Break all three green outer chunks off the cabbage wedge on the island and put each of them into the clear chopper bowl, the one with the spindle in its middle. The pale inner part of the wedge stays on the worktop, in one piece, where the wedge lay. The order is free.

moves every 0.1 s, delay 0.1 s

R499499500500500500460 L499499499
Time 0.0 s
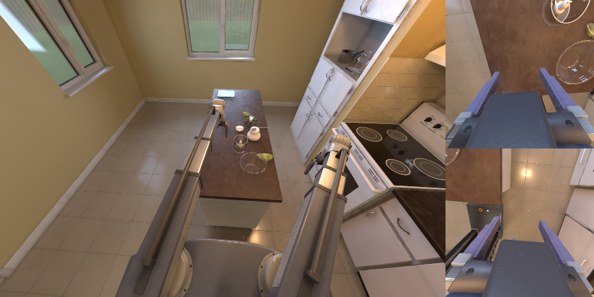C548 R628683362500600500600500494080e613620342 L495683438500600500600500494080e490620413

R497499509500495500460 L509499500501504499500
R494499523501488501460 L524499501501511499500
R490499541501479501460 L544499503503519498500
R488499554501473502460 L557499504504525497500
R485499563501469502460 L566499504504529497500
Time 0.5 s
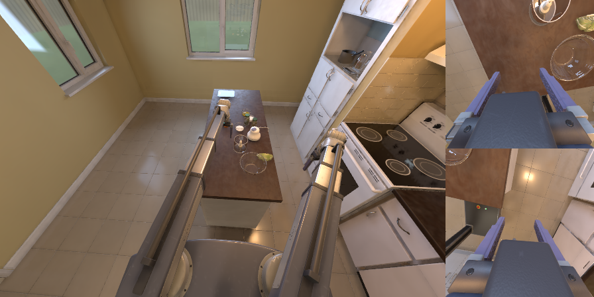C548 R625683373499600501599501513056e612620349 L507683438502600502597499476080e497620413

R485499565502468502460 L568498504505530497500
R485499565503468501460 L568498504505530497500
R485498564503469501467 L567497504506529497500
R484498564503469501500 L567497504506529498500
R484498564503470502500 L567497504507529499500
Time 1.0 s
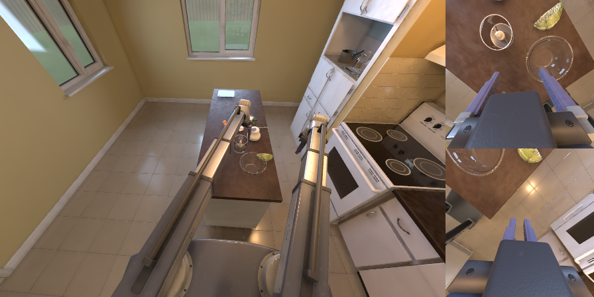C548 R617683409495600502575502566006e609620385 L543683441510599509570500428080e527620412

R485498564503470502500 L567497504507529499500
R485498564504471501500 L567496504508528499500
R484498565504471501500 L568496503508528499500
R484498563504471501500 L567496503508527499500
R486498555504475501500 L558496503507524500500
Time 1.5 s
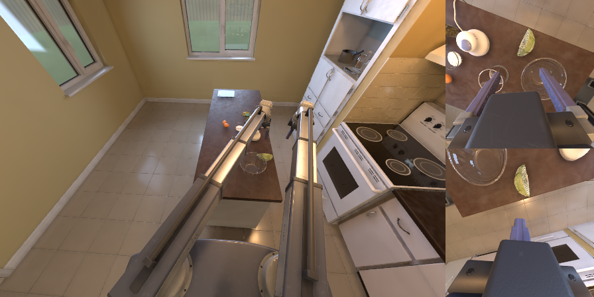C548 R610683441491600504533500594000e606620415 L577682443516598515528510405080e554620412

R489498544503480500500 L546496502506519500500
R493498526502488500500 L528497501504512500500
R496497511
hold
hold
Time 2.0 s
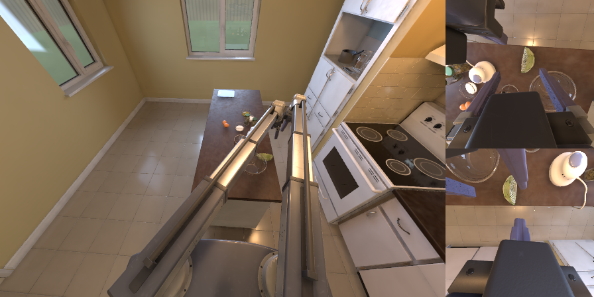C548 R607683453490599504514497599000e605620427 L590681444518597517510516402080e565620412

hold
L499498499
hold
R499500499 L499500499
R499504499e500506499 L499504498e500506500
R499510499e500512499 L499510498e500512500
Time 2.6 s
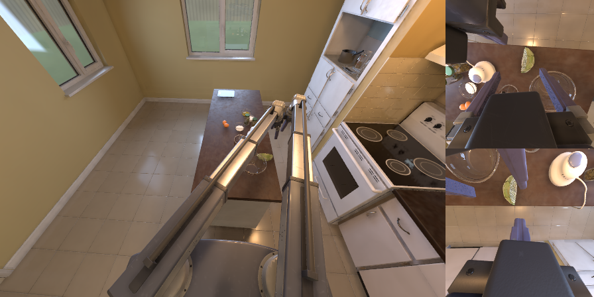C548 R607683453490599505515497599000e605620427 L590681444519597517510516402080e565620412

R499517499e500518499 L499517499e500518500
R499523499e500523499 L499523499e500523501
R499528499e499525500 L499528499e501525502
R499530499e498525500 L499530499e502525503
R498528498e499524500 L499528499e501524502
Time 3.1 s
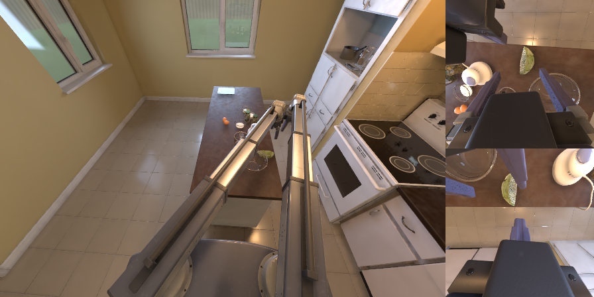C548 R607683453490599504515497599000e604620427 L590681444518597517510515402080e565620413

R498529498e499524499 L499529499e501524501
R499528499e500524500 L499528499e500524500
R499530499e500524500 L499529499e500524501
R499529499e500524500 L499528499e500524500
R499528499e500524500 L499528499e499524500
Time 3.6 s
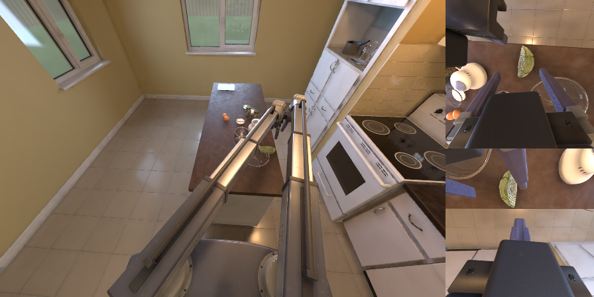C548 R607683453491599504515497599000e604620427 L590681444518597516510515402080e565620413

R499529499e500524500 L499528498e500524500
R499529499e500524500 L498528498e500524500
R499529499e500524500 L499528499e500524500
R499528499e500524500 L499528499e500524501
R499528499e500524500 L499528499e500524501
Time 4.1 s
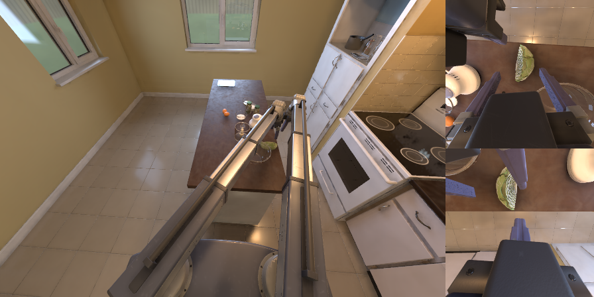C548 R607683453491599504515497599000e604619427 L590681444518597516510515402080e565619413

R499527499e500524499 L499527499e499524500
R499524499e501524499 L499523499e498524499
R499518499e501520499 L499518499e497520498
R499510499e501512499 L499510499e498512499
hold
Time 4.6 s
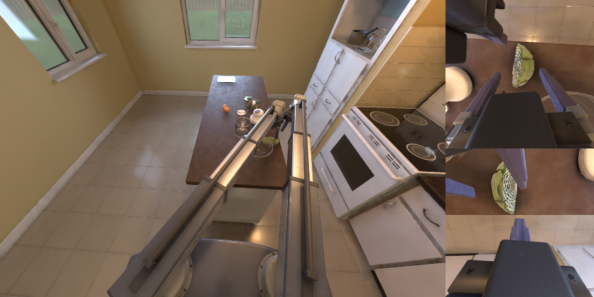C548 R607683453490599505515497599000e605620426 L590681444519597517510515402080e565620412

hold
hold
hold
R498498501500498500500 L498498500500499500500
R497498502 L497498501500498500500
R497498502500498500500
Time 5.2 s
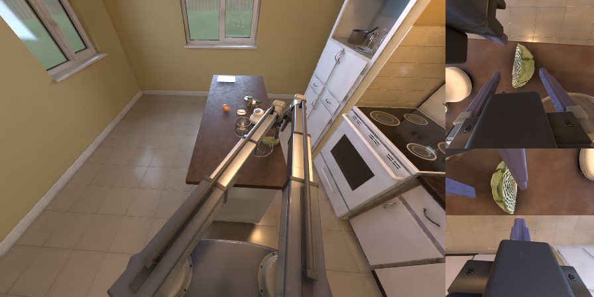C548 R607683454490599505513497599000e605620427 L590681444518597517511515402080e564620413

hold
hold
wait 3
R499503499e499505500 L499503499e500505500
R499511499e499513500 L499511499e500513500
R499520499e499520500 L499520499e500520501
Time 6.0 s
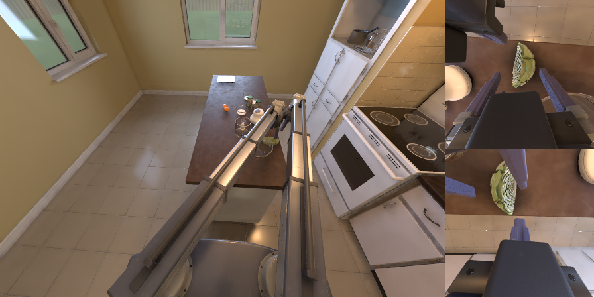C548 R606683454490599504512497599000e604621428 L590681445518597517512515402080e564621413

R499527500e499524500 L499527500e501524501
R499530499e498525500 L499530500e502525502
R499529499e498525500 L499528499e502525501
R499528499e499524499 L499527498e500524499
R499523499e501524499 L499522498e498524497
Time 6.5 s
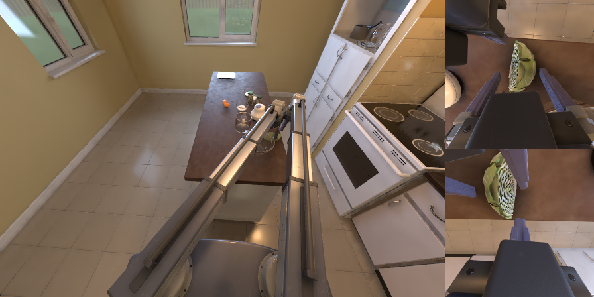C548 R606683454490599504512497599000e604622428 L590681445517597517512515402080e565622413

R499515499e501517499 L499515499e498517498
R499505499
hold
hold
hold
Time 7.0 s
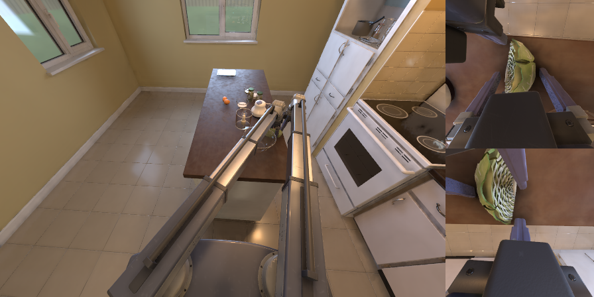C548 R606683454490599504512497599000e604620428 L590681445518597517512515402080e564620413

L500498500500499500497
hold
R499498499500499500500 L500498500500499499500
R499498499500498500500 L500498499500499500500
L499498499500498500497
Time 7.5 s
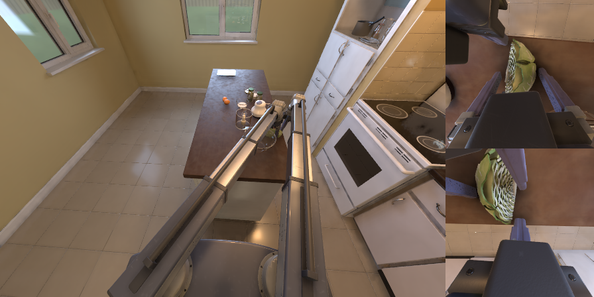C548 R606683454490599504511497599000e604620428 L590681445518597518513515402077e565620413

L500498499
L499498499501500500497
hold
L499498499500500500497
hold
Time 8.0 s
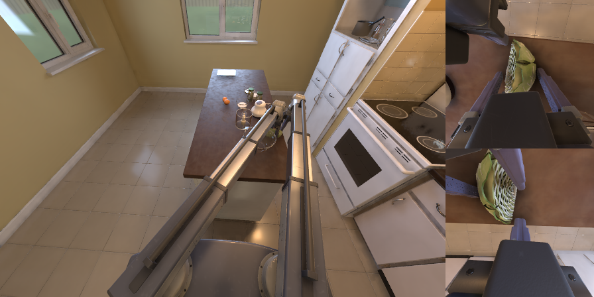C548 R606683454490599504510497599000e604620428 L590681445518597518514516402068e565620412

L499498499500500500497
L499498499
R499498498 L499498499500500500497
R498498494 L498498500
R497498490 L497498500500500499497
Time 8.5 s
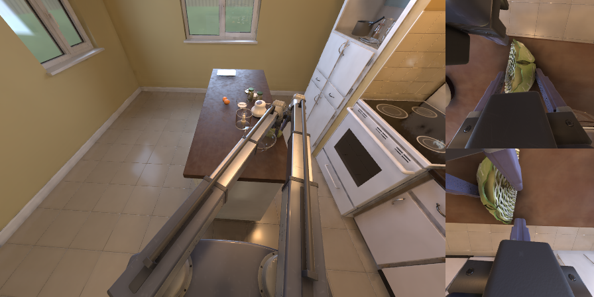C548 R606683454490599504510497599000e604620428 L590681445518597518514516402062e565620413

R497498490
R497498492 L497498499500500500497
R497498492
R497498492 L497498500501499500497
R498499491 L497498501
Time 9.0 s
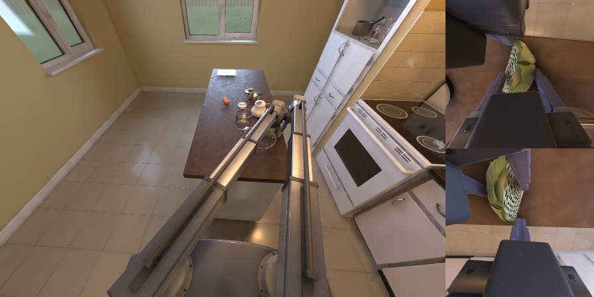C548 R605683451490599505510496599000e603620424 L589681444518597517513515402057e564620413

R499499490 L497498503501499500497
R500498488 L497498504
R501499487499499500500 L496498505
R501499488 L496498504501497500497
R501499491 L497498500500498500497
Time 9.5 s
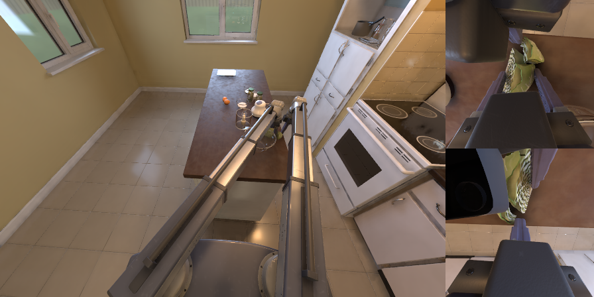C548 R606683447490599505510496599000e603620421 L588681445518597518513516402056e563620413

R501499492 L496498500500499500500
R501499494 L497499500500500500497
hold
R499498500 L498499500500500500524
R499499504
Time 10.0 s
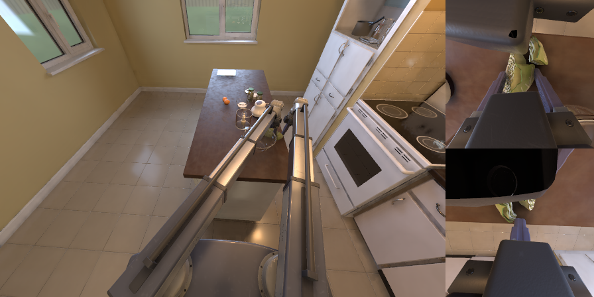C548 R606683444490599504510497599000e604620418 L588681445518597518514516402056e563620413

R499499505
hold
L499498499
R499498499
hold
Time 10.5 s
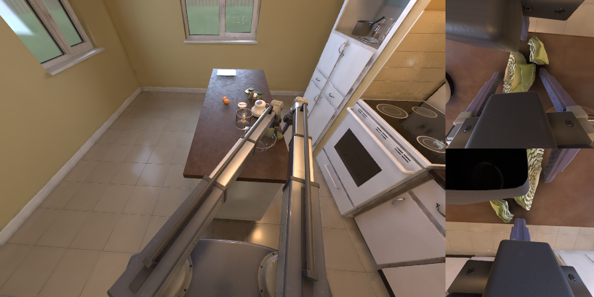C548 R606683446490599504510497599000e604620419 L588681445518597518514516402080e562620413

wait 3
R500498499
R500494499e500495500 L499494499e500495500
R499486499e500487500 L499486499e500487500
R499476499e500480500 L499476499e499480499
R499470499e501476500 L499471499e498476499
R499470499e501475500 L499470499e499475499
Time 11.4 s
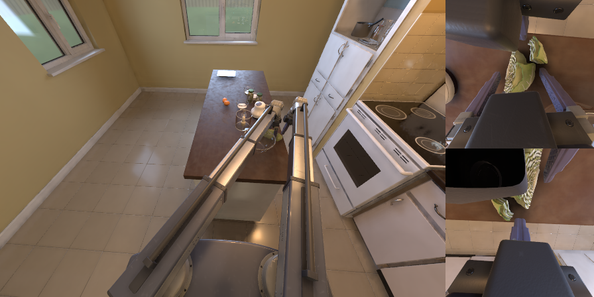C548 R606683446490599504510497599000e604620419 L588681445518597518514516402080e562620413

R499475499e499476500 L499475499e500476500
R499482499e499484500 L499482499e500484501
hold
hold
hold
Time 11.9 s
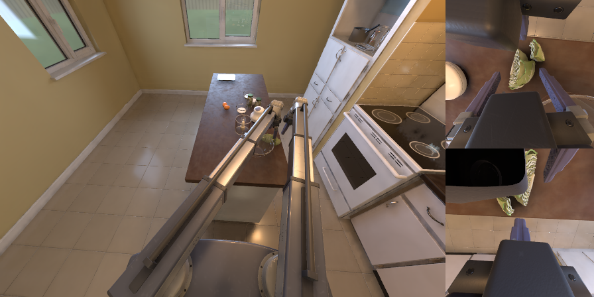C548 R606683446490599504510497599000e604620419 L588681445518597518514516402080e562620413

R494499499500503501540 L495499503501502500460
R487498499500506502540 L490498508502505500460
R480497499501509504540 L485497513503508501460
R476496500501510505540 L483496515504510501500
R475496499500511505540 L483496515505511501460
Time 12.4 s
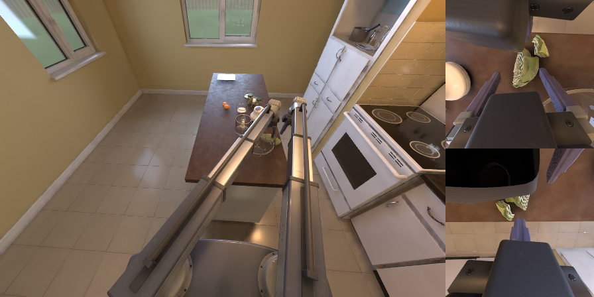C548 R601683446486599506518497598006e601620418 L584681449519596519506518402074e558620416

R474497500500511505540 L482497516505511501460
R475496499500511505540 L482497516505511501460
R476496499500511505540 L483497516504511501460
R480496499500509504540 L486497513504509501460
R484497499500507503534 L489497510503506501467
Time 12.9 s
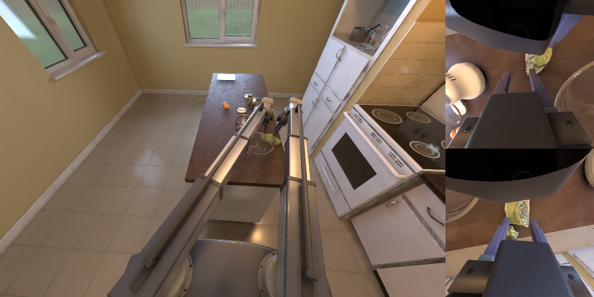C548 R590682446480598509537499593051e594620416 L576680457521595523487526404029e550620421

R491497499 L494498504
L497498501
hold
hold
L499498499500501500500
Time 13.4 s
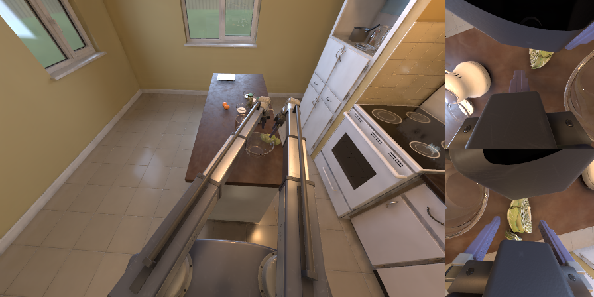C548 R587681446478597510541500591080e593620415 L574680459521595524484527405000e549620422

hold
R499500499 L499501499
R499507499e501509500 L499507499e500509499
R499516499e500517500 L499516499e500517500
R499524500e500523501 L499524499e501523500
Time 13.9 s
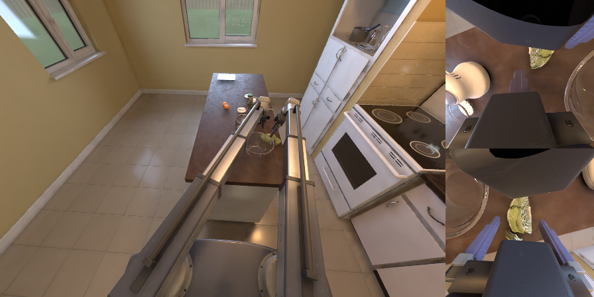C548 R587681446478597510541500591080e593621415 L574680459521595523483527405000e548621422

R499527500e499525501 L499527499e502525501
R499527499e500525501 L500527499e502525501
R500522499e502524499 L500522499e500524499
R500515499e502517499 L499515499e499517498
R500505499 L499505499
